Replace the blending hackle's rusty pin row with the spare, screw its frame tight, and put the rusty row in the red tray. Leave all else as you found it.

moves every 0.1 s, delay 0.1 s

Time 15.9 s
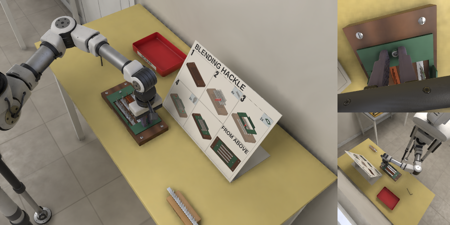C551 R479745437499600500418499443015e408680493

R489501498
R490501507
R496501512
R504501511
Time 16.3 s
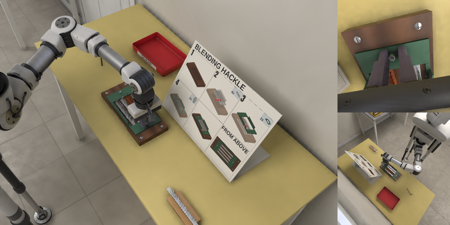C551 R477745438501600500418501443015e405680495

R510501502
R511501492
R505501488
R496501490
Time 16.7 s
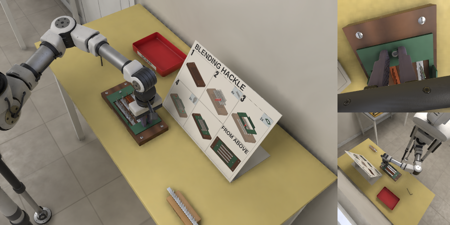C551 R479745438499600500418499443015e408680493

R489501499
R489501508
R496501512
R505501509
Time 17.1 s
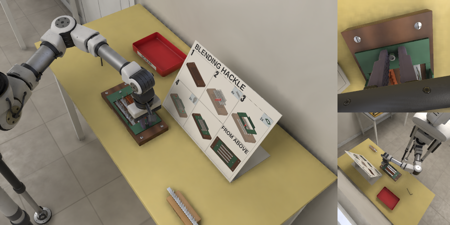C551 R477745438501600500418501443016e406680495

R511501501
R511501492
R505501489
R496501490
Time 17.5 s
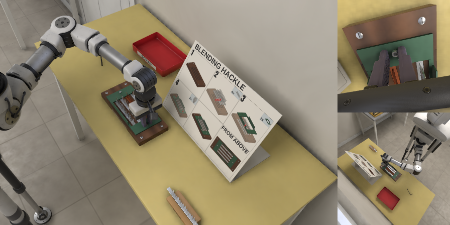C551 R479745437499600500418499443015e408680493

R489501498e491503505
R490501507
R496501512
R504501510
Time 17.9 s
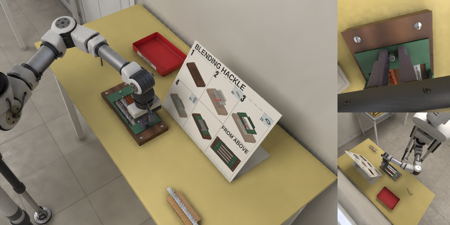C551 R477745437501600500418501443015e406680495

R511501502
R511501492
R504501489
R495501490
